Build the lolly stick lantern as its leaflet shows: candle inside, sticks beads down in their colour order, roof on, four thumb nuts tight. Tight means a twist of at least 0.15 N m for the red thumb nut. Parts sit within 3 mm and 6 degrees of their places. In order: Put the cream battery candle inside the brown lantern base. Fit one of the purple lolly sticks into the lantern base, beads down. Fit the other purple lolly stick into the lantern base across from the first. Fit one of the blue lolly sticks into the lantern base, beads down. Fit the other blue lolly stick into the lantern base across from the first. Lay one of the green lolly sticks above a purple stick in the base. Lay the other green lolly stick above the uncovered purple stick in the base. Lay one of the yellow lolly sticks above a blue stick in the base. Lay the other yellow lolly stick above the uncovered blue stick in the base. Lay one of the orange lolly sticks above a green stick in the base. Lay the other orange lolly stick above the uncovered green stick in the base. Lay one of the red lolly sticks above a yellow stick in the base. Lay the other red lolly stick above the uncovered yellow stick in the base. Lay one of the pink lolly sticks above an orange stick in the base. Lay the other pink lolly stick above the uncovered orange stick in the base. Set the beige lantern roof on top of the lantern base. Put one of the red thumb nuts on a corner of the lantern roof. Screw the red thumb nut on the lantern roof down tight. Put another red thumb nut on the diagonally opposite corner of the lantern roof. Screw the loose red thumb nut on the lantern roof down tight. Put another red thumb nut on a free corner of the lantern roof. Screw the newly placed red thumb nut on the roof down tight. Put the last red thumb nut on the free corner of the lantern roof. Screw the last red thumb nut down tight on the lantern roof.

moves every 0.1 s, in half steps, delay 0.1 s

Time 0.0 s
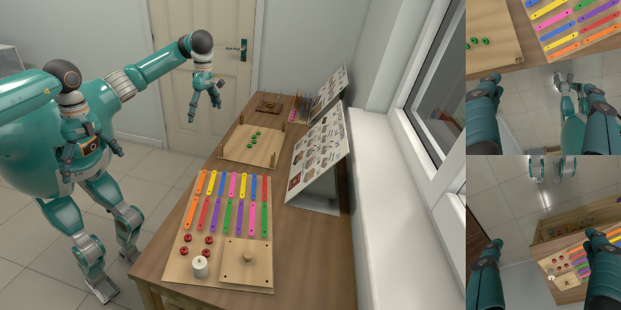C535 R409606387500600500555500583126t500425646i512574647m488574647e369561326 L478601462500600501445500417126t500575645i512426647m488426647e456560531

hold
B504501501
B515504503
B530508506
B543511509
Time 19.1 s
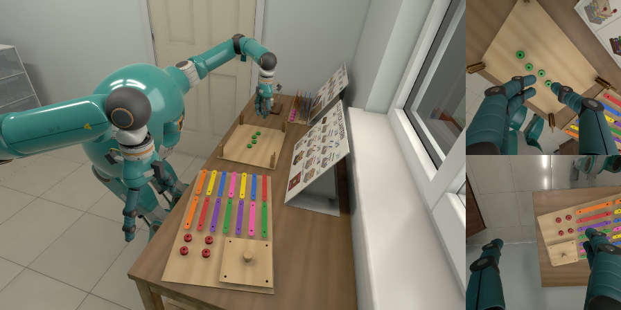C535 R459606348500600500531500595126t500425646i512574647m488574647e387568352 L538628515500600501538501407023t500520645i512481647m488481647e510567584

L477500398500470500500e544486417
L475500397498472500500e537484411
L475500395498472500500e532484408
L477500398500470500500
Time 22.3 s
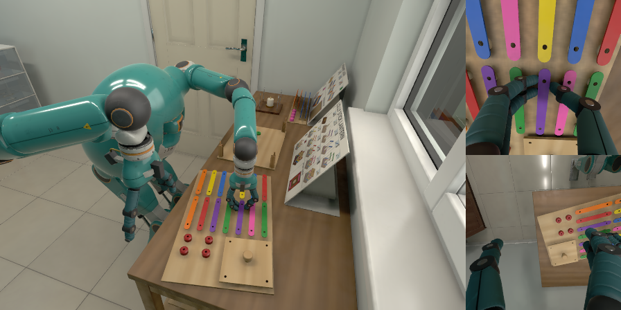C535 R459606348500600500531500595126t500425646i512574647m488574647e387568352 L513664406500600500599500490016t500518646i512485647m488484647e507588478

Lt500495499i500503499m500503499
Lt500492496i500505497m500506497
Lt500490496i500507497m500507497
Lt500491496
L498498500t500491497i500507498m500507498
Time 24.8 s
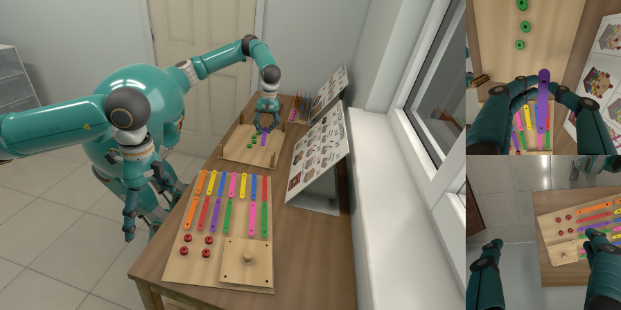C535 R459606348500600500531500595126t500425646i512574647m488574647e387568352 L539633487500600500598500481013t500516646i512485647m488485647e523563559

L533500602500504500500
L533500602502504500500e462506570
L533500602502502500500e462504562
L533498602500502500500
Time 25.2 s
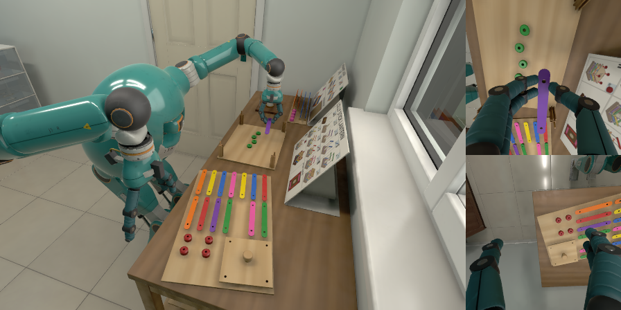C535 R459606348500600500531500595126t500425646i512574647m488574647e387569352 L547632512500600500598500478013t500516646i512485647m488485647e515566577

L533500602500504500500
L533500602
L533500602502502498500
L532500598502502498500
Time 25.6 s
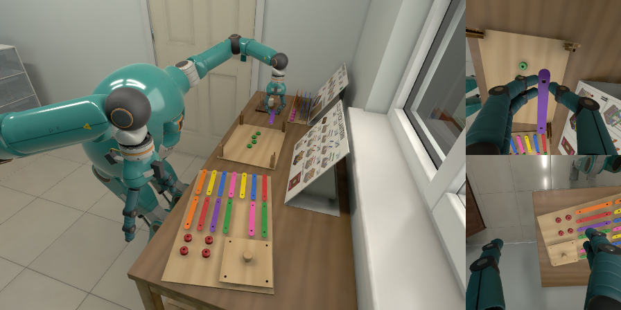C535 R459606348500600500531500595126t500425646i512574647m488574647e387568353 L554632535500600500597500476013t500516646i512485647m488485647e506568590

L526498578500502500500
L518498552500502500500
L510500524
L503500507
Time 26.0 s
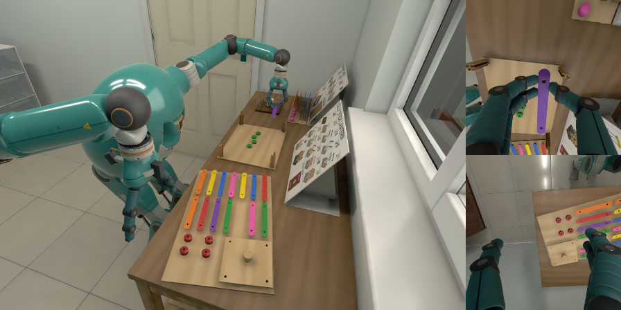C535 R459606348500600500531500595126t500425646i512574647m488574647e387568353 L559632550500600500597500475013t500516646i512485647m488485647e501570596

hold
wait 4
L500500498
hold
hold
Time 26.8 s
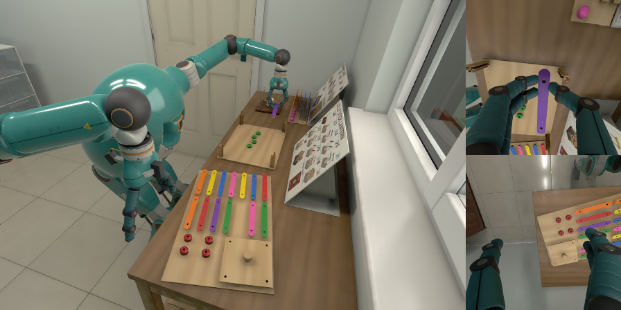C535 R459606348500600500531500595126t500425646i512574647m488574647e387568352 L560632550500600500597500475013t500516646i512485647m488485647e500570596

hold
B500502500
B501509500
B501517501
B502522501
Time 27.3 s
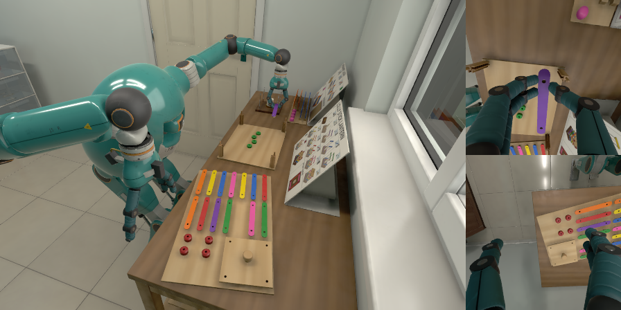C535 R459606349500600500531500595126t500425646i512574647m488574647e387568354 L560632551500600501597500475013t500516646i512485647m488485647e501570597

B502522501
B501517501
B500509500
hold
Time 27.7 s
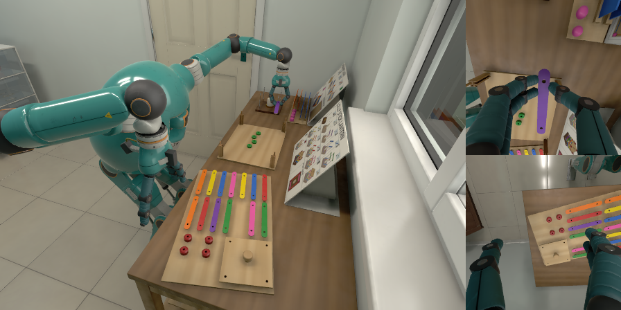C535 R464606358500600500531500595126t500425646i512574647m488574647e391568362 L564632561500600500597500475013t500516646i512485647m488485647e504570606

hold
hold
hold
hold
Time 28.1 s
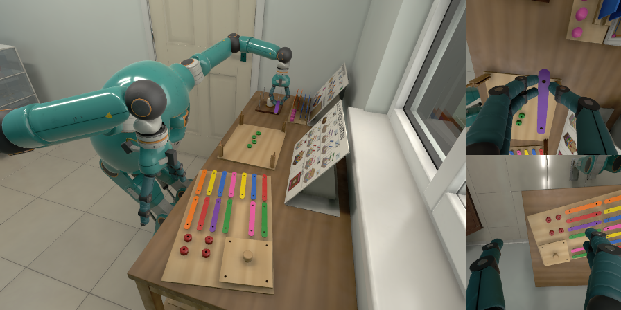C535 R463606358500600500531500595126t500425646i512574647m488574647e391568363 L564632560500600500597500475013t500516646i512485647m488485647e504570606

L505500517
L511500539
L520502565500502500500
L526502586500504500500
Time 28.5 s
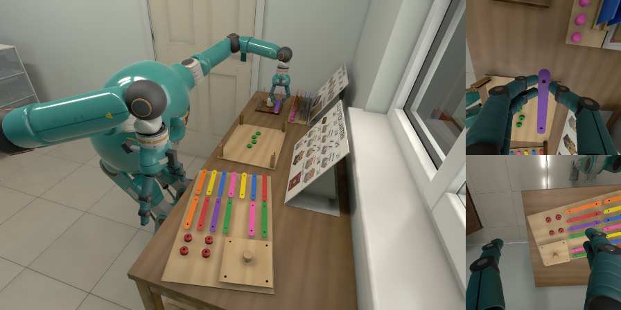C535 R463606358500600500531500595126t500425646i512574647m488574647e391568363 L565632565500600500597500475013t500516646i512485647m488485647e503570607

L530502597
L530502597500504500500
L530502597
L532502598500502498500
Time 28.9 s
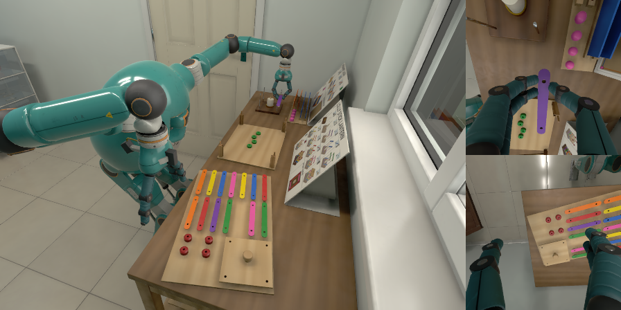C535 R463606358500600500531500595126t500425646i512574647m488574647e391568363 L570632582499600500596500473013t500516646i512485647m488485647e501572609

L530502597500504498500
L530502597
L531502595502502498500e530504479
L529502591502502498500
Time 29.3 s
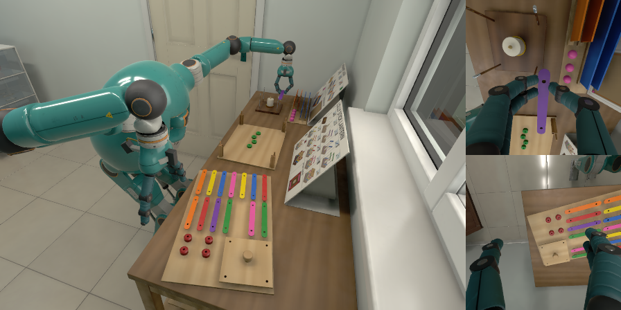C535 R463606358500600500531500595126t500425646i512574647m488574647e391568363 L578633607500600499595500470013t500516646i512485647m488485647e503573608

L523500572502504498500
L513502547
L508500524
hold
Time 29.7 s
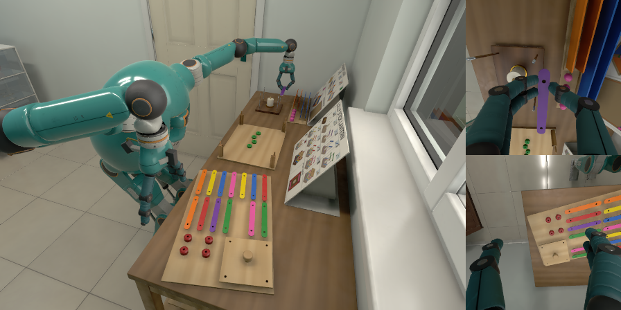C535 R463606358500600500531500595126t500425646i512574647m488574647e391568363 L583633623500600500595500468013t500516646i512485647m488485647e511576602

hold
hold
hold
hold
L494504509
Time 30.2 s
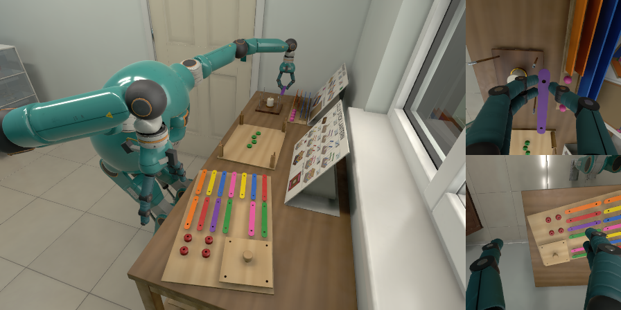C535 R463606358500600500531500595126t500425646i512574647m488574647e391568363 L583633623500600500595500468013t500516646i512485647m488485647e511576602

L488506520
L485506524
L488504522
L491504515
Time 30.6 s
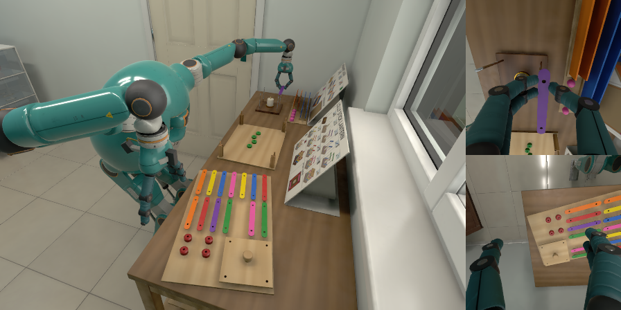C535 R463606358500600500531500595126t500425646i512574647m488574647e391568363 L581634627500600500595500468013t500516646i512485647m488485647e510576603

L497506506
L500510502
L500512500
L500518500
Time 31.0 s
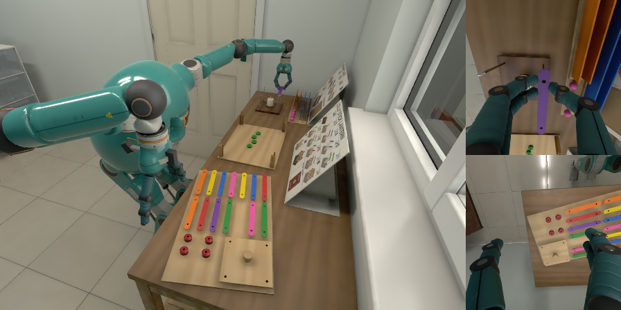C535 R463606358500600500531500595126t500425646i512574647m488574647e391568363 L580636629500600500595500468013t500516646i512485647m488485647e509577604

L500528500
L500548500
L500566500
L500576498
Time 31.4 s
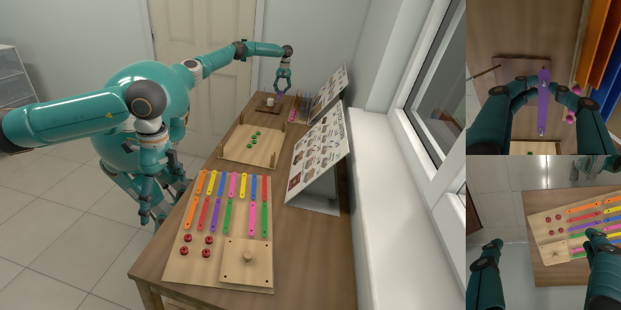C535 R463606358500600500531500595126t500425646i512574647m488574647e391568363 L580644629500600500595500468013t500516646i512485647m488485647e509579605

L502574498
L502556500
L500536500t500494498i500506498m500506498
L500522500t500498499i500502499m500502499
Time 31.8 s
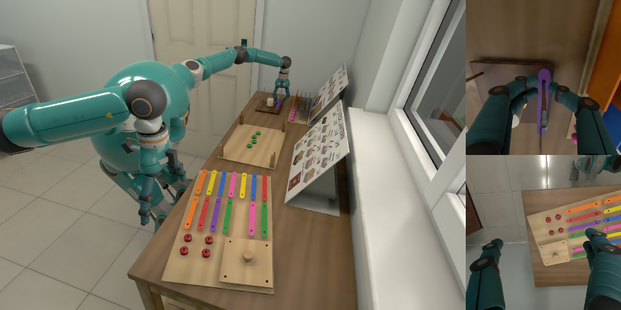C535 R463606358500600500531500595126t500425646i512574647m488574647e391568363 L580658629500600500595500468013t500516646i512485647m488485647e511584604

L500512500t500501500i500499500m500499500
L500504500t500502500i500498500m500498500
L500502500t500503500i500496500m500496500
Lt500503500
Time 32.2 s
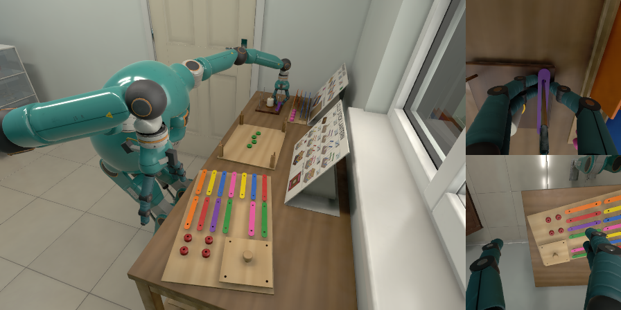C535 R463606358500600500531500595126t500425646i512574647m488574647e391568363 L580661629500600500595500468017t500518646i512484647m488484647e511586604

Lm500497500
hold
hold
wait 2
L500480500
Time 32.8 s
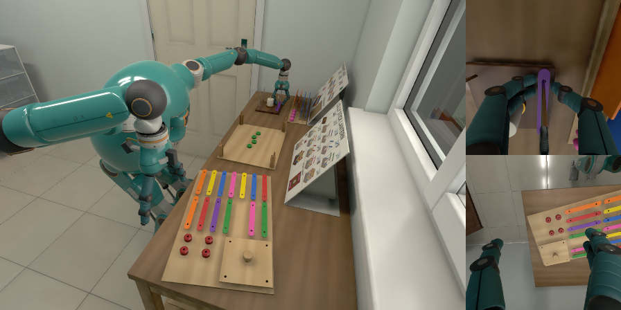C535 R463606358500600500531500595126t500425646i512574647m488574647e391568363 L580661629500600500595500468023t500521646i512481647m488480647e511586604

L500456500
L500428500
L498408498
L495404493
